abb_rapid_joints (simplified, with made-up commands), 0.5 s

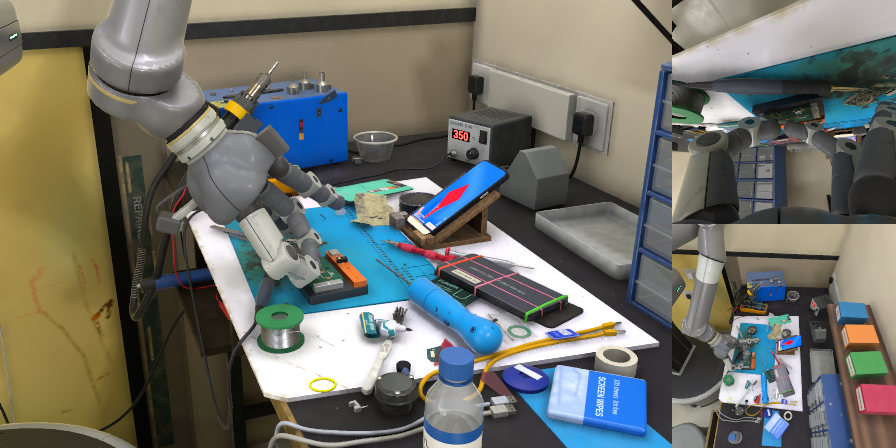R joints -30 62 -39 145 -1 -71 -21, 487 -85 31, 61 -6 -79, 18 98 6, 3, tips 0 -16 158, 30 119 162, 0 10 160, -30 119 162. Torso joints 677. Base. Camera 402 -833 381, 13 92 -37, 99 -15 -1
MoveAbsJ [-30.5,61.5,-39.5,144.9,-1.4,-70.9,-21.4], v10, fine, tool0;
g_MoveTo 3.1;
Set_thumb [0.0,-16.4,157.7];
Set_index [30.3,119.4,161.8];
Set_middle [0.0,10.0,160.0];
Set_ring [-30.3,119.0,162.1];
Set_torso [677.4];
Set_base [0.0,0.0,0.0];

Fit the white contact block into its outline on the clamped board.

MoveAbsJ [-31.2,63.0,-37.2,145.6,6.7,-73.4,-21.8], v20, fine, tool0;
g_MoveTo 0.3;
Set_thumb [0.0,-14.5,156.8];
Set_index [30.3,119.2,162.1];
Set_middle [0.0,8.1,159.0];
Set_ring [-30.3,119.9,161.6];
Set_base [-0.1,0.0,0.0];
